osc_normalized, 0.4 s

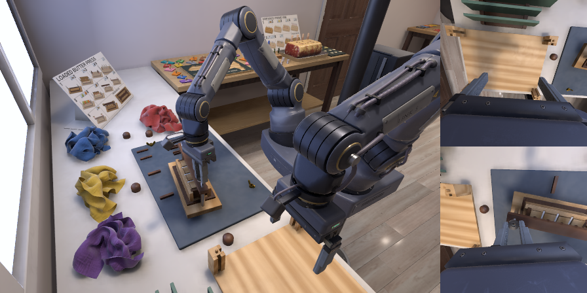R 506 -38 959, -2 12 -99, 14 -98 -12, 23. L 471 310 1065, 0 0 -100, 0 -100 0, 110. Base. Camera 743 493 1486, -40 -71 -58, -88 48 2

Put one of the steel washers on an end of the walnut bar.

[-0.002, -0.002, -0.010, 0.011, -0.006, -0.007, 1.00, 0.000, 0.000, 0.000, 0.000, 0.000, 0.000, -1.00, 0.000, 0.000, 0.000]
